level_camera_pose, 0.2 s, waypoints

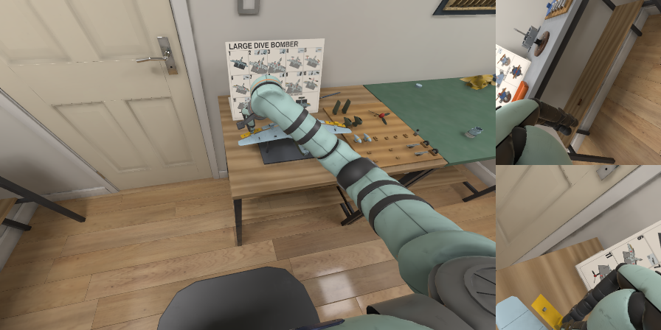R 22 405 458, 13 99 3, -42 2 91, 0, tips 12 34 105, 15 41 105, 6 37 55. L -560 436 -103, 5 98 -21, 100 -5 3, 81, tips 13 10 103, 18 -89 104, 3 -90 105. Base. Camera 1338, 2 80 60, 100 -3 0
R505601364513599503458502591000t500500500i500500500m500500500 L360609224505598479600495503081t500500500i500500500m500500500 B500500500

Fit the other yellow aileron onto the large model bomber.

R506602364513599503458503591000t502510496i501490496m500500498
